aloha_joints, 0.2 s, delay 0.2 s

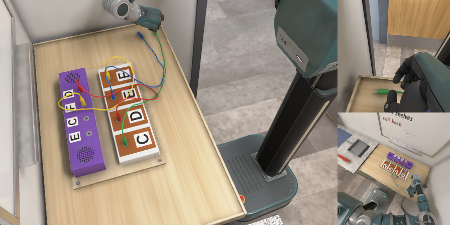R joints 97 68 -121 92 97 -111 -129, 351 -457 71, -14 -48 -86, -96 29 0, 5, tips 18 32 106, 18 61 108, 6 44 75, -10 40 66, -21 39 60. Torso joints 723. Base. Camera 618 459 824, -20 -54 -82, -93 35 -1
[1.690, 1.181, -2.117, 1.609, 1.685, -1.935, -2.258, 0.05, 0.018, 0.032, 0.106, 0.018, 0.061, 0.108, 0.006, 0.044, 0.075, -0.010, 0.040, 0.066, -0.021, 0.039, 0.060, 0.723, 0.000, 0.000, 0.000]

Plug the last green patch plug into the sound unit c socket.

[1.689, 1.208, -2.133, 1.797, 1.518, -1.917, -2.334, 0.11, 0.018, 0.029, 0.106, 0.018, 0.065, 0.108, 0.006, 0.044, 0.074, -0.010, 0.040, 0.066, -0.022, 0.039, 0.060, 0.723, 0.000, 0.000, 0.000]
